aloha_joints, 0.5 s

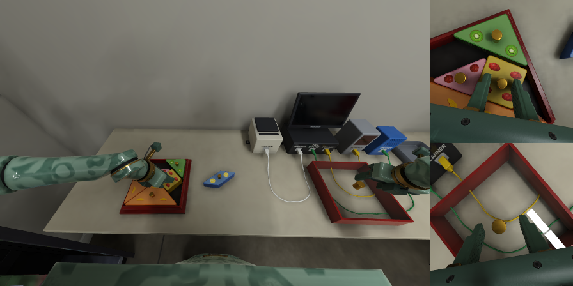R joints 103 99 -121 114 -138 64 37, 366 -539 961, 35 -18 -92, -47 -88 -1, 54. L joints 73 59 -101 125 -152 64 28, 396 194 913, 32 -24 -92, -57 -82 1, 33. Torso joints 394. Base. Head 1 49. Camera 126 1 1428, 66 1 -75, 2 -100 0
[1.266, 1.027, -1.763, 2.190, -2.649, 1.121, 0.481, 0.30, 1.806, 1.726, -2.115, 1.986, -2.401, 1.123, 0.641, 0.49, 0.394, 0.000, 0.000, 0.000, 0.017, 0.848]

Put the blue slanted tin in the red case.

[1.331, 1.033, -1.746, 2.247, -2.614, 1.200, 0.476, 0.30, 1.806, 1.726, -2.115, 1.986, -2.400, 1.123, 0.640, 0.49, 0.394, 0.000, 0.000, 0.000, 0.014, 0.846]
